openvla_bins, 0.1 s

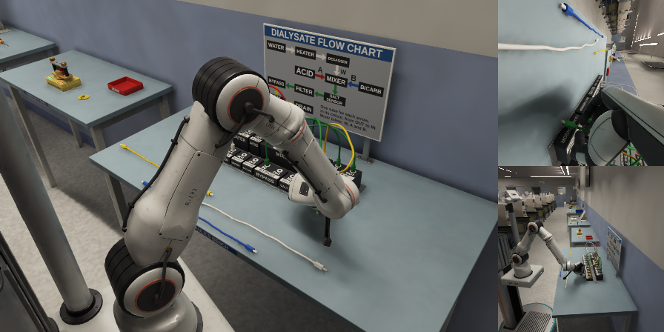R 215 96 1216, 50 13 85, -83 -21 52, 4, tips 24 48 155, 26 85 157, 9 62 105, -14 57 94, -30 56 85. Base. Camera 836, -5 -82 -57

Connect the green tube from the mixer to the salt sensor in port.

128 128 128 128 128 128 0 128 128 128 128 126 128 128 128 128 128 128 128 128 128 128 128 128 128
